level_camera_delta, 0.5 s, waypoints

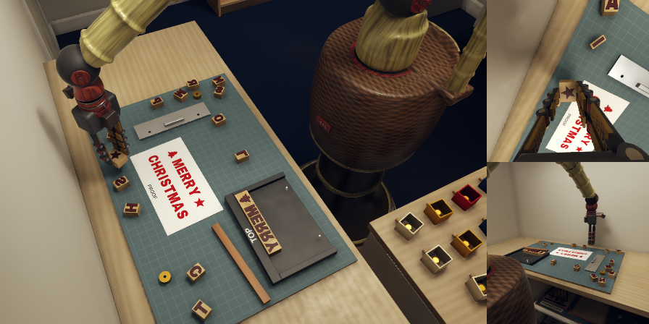R -325 803 627, 0 100 0, 53 0 85, 33. Base. Camera 887, 0 80 60, 100 0 0

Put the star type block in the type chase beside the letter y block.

R603487433500515500495 B500500500
